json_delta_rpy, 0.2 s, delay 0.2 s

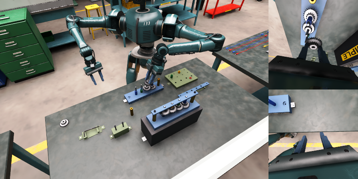R 503 -153 117, 17 29 -94, 87 -50 0, 46. L 413 174 145, 32 -26 -91, 64 77 1, 33. Base. Camera 1074 381 779, -63 -30 -72, -38 92 -6

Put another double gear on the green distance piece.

{"left": {"position": {"x": 1.0, "y": -9.6, "z": -6.3}, "grip": 0.00}}
